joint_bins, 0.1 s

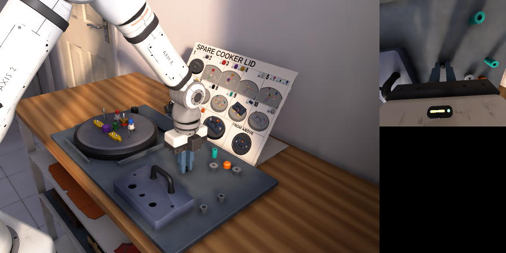R joints 23 35 108 0 37 -88, 532 -196 31, 0 0 -100, 91 -41 0, 13. Torso joints 502. Base. Camera -113 -517 557, 79 38 -48, 45 -89 3

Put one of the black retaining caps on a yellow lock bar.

127 125 129 128 130 129 1 128 128 128 128
